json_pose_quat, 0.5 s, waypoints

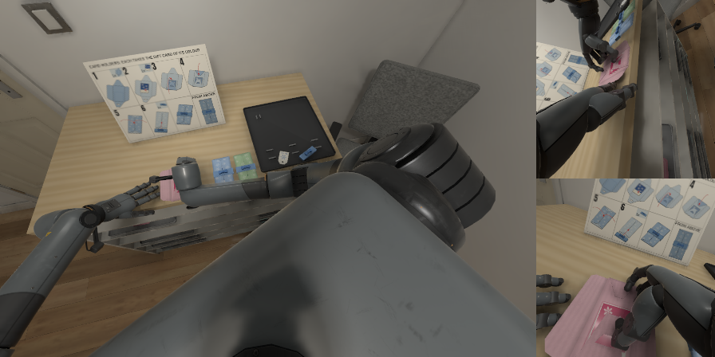R 575 16 866, 15 32 -94, 88 -48 -2, 33, tips 17 12 111, 27 80 113, 6 44 75, -13 40 67. L 559 223 853, 24 12 -96, -25 97 6, 48, tips 71 -87 87, 34 -146 93, 6 -157 97, -22 -148 92. Base. Camera 98 -39 1529, 36 -27 -89, -61 -79 0
{"right": {"position": [0.575, 0.016, 0.866], "rotation": [0.101, -0.848, -0.500, -0.148], "gripper": 0.033, "thumb": [0.017, 0.012, 0.111], "index": [0.027, 0.080, 0.113], "middle": [0.006, 0.044, 0.075], "ring": [-0.013, 0.040, 0.067]}, "left": {"position": [0.559, 0.223, 0.853], "rotation": [0.126, -0.119, 0.984, 0.045], "gripper": 0.048, "thumb": [0.071, -0.087, 0.087], "index": [0.034, -0.146, 0.093], "middle": [0.006, -0.157, 0.097], "ring": [-0.022, -0.148, 0.092]}, "base": [0.000, 0.000, 0.000]}

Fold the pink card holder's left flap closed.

{"right": {"position": [0.575, 0.016, 0.859], "rotation": [0.098, -0.848, -0.500, -0.146], "gripper": 0.036, "thumb": [0.016, 0.010, 0.114], "index": [0.027, 0.081, 0.112], "middle": [0.006, 0.044, 0.074]}, "left": {"position": [0.567, 0.192, 0.874], "rotation": [0.133, -0.104, 0.983, 0.073], "gripper": 0.047}}
